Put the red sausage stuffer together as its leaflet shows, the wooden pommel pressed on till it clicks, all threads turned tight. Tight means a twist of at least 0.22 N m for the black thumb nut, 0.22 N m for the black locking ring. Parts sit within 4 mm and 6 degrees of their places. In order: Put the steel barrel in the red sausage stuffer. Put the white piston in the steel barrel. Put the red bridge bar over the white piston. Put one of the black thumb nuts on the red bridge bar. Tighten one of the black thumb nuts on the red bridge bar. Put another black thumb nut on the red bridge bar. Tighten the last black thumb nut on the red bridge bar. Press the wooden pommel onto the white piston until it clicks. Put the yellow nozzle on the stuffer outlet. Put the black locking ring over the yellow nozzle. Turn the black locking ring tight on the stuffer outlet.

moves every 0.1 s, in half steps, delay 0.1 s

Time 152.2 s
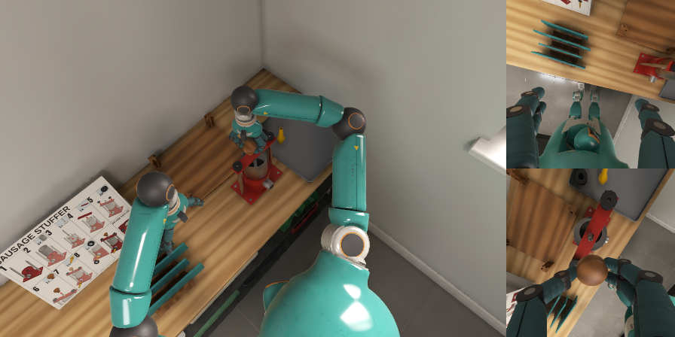C562 R486734394500600500597500477034t500475644i512526646m488526646e558697387 L444712320500600500553500585126t500575645i512426647m488426647e434684254

R502502508
R505504517
R508506527
R510508535
R508508535
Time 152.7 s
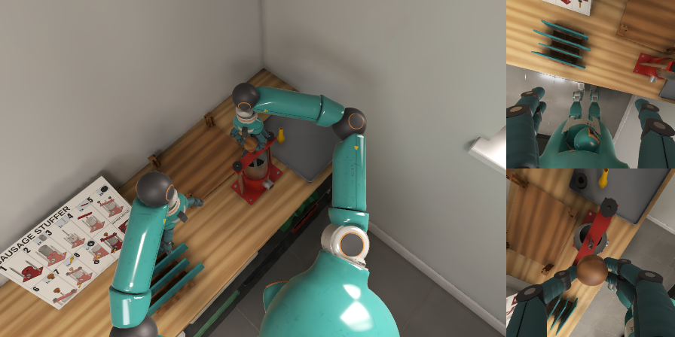C562 R488735398500600500597500477034t500475644i512526646m488526646e559697387 L444712320500600500553500585126t500575645i512426647m488426647e434684254

R507510531502500499500
R505516517
R502518506
R500518500
R500514500
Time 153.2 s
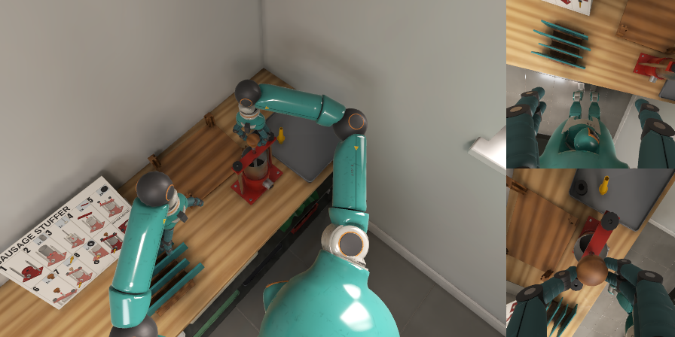C562 R489739404500600501597500477034t500475644i512526646m488526646e560699388 L444712320500600500553500585126t500575645i512426647m488426647e434684254

R500510500
hold
hold
hold
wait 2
R500506500
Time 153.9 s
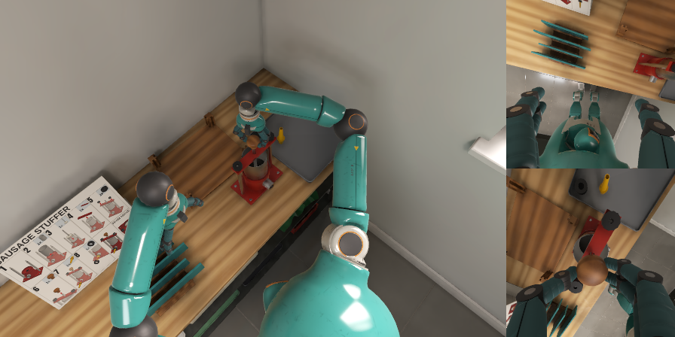C562 R489741404501600501597500477034t500475644i512526646m488526646e560700388 L444712320500600500553500585126t500575645i512426647m488426647e434684254

R500514500
R500518500
R501518502
R501520502
R501524502
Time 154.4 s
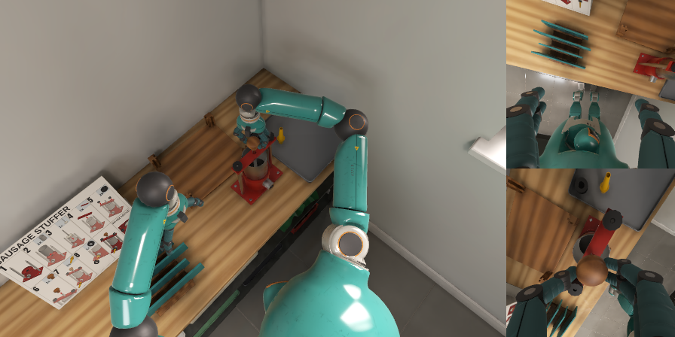C562 R489743404500600501597500477034t500475644i512526646m488526646e560700388 L445712320500600500553500585126t500575645i512426647m488426647e434684254

R501528502
R501528502
R501530502t500537481i500470489m500470488
hold
R501522502
R501512502
R501502502
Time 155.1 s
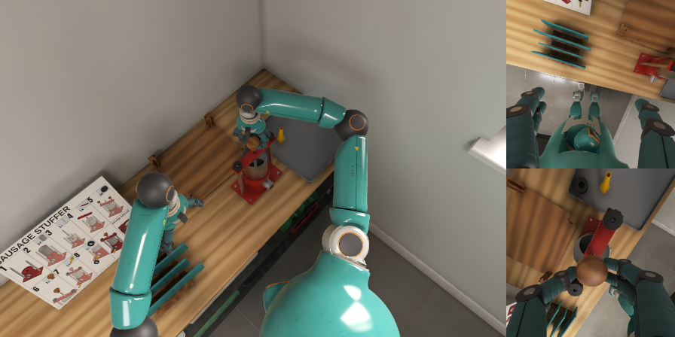C562 R489743403500600501597500477034t500474644i512525645m488525645e560700389 L445712320500600500553500585126t500575645i512426647m488426647e433685254

R501494502
R502486501
R500480500
R499484498
R498490499500500500500e499490496
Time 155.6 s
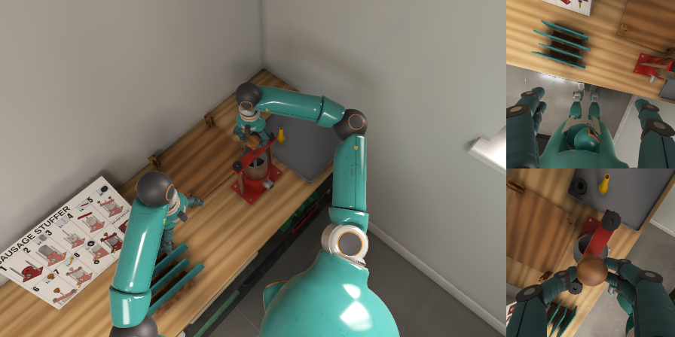C562 R489741404501600501597499477034t500475644i512526646m488526646e560700388 L444712320500600500553500585126t500575645i512426647m488426647e434684254

hold
hold
hold
R500506500
R500512500
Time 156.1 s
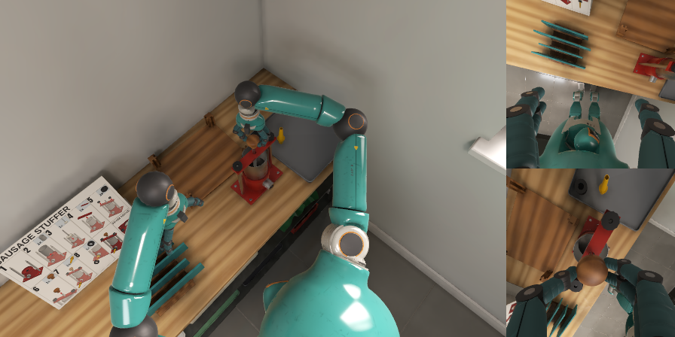C562 R489740404501600500597499477034t500475644i512526646m488526646e560699388 L444712320500600500553500585126t500575645i512426647m488426647e434684254

R500514500
R500512500t500529488i500476492m500476492
R500510500t500510497i500492498m500492498
Rt500499500i500501500m500501500
R501504502t500498500i500502500m500502500
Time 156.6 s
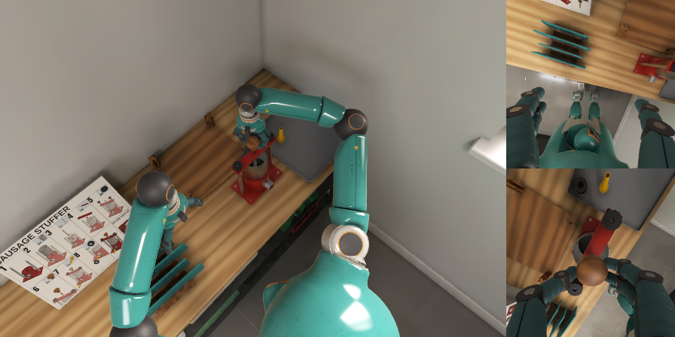C562 R489743404501600501597499477036t500474644i512526646m488526646e560700388 L444712320500600500553500585126t500575645i512426647m488426647e434684254

R501504502t500497500i500503500m500503500
Rt500497500i500504500m500504500
Rt500491500i500509500m500509500
Rt500490500
Rt500493501m500505500
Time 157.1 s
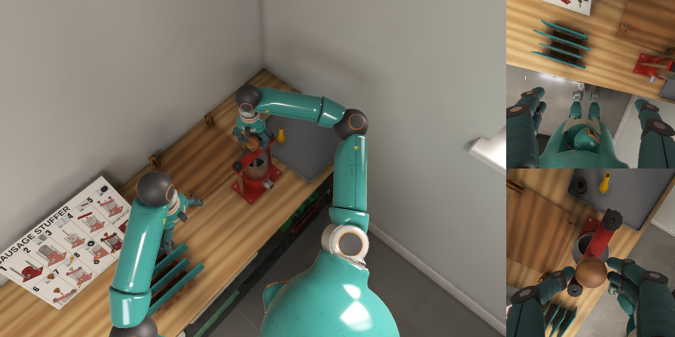C562 R489743404501600501597499477050t500466645i512533646m488533646e560700388 L444712320500600500553500585126t500575645i512426647m488426647e434684254

Rt500498501i500502500
Rt500500501
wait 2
R500484500
R501470504500502500500t500504500i500496501m500496501
R511464518500516500500t500512500i500488501m500488501
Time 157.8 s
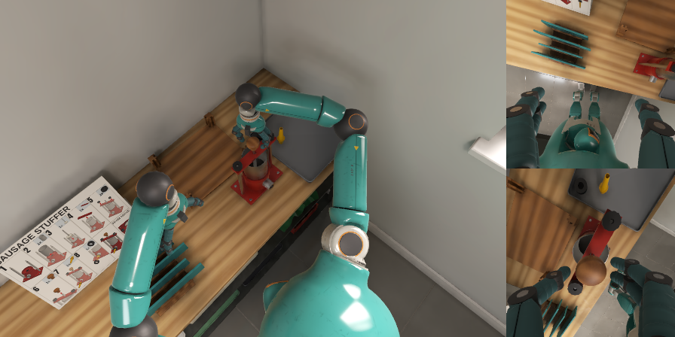C562 R489741404501600501597500477058t500462646i512537646m488536646e560699388 L444712320500600500553500585126t500575645i512426647m488426647e434684254

R523470537500534500500t500509500i500492500m500492500
R536492562500556500500t500511497i500492498m500492498
R547518578500572500500t500503500i500496500m500497500
R548538580500580500500t500511497i500491498m500491498
R544546575500580500500t500523492i500482495m500482495
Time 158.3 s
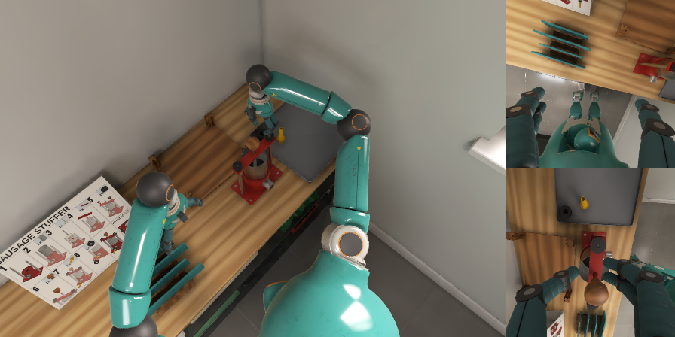C562 R498739419501600500576500435034t500474645i512526646m488526646e562700388 L444712320500600500553500585126t500575645i512426647m488426647e434684254

R540554570500580500500t500503500i500497500m500497500
R539562564500580500500t500491503i500505502m500505502e511510501
R535570559500580500500i500510503
R532576553502580499500t500492502
R528586548502578499500
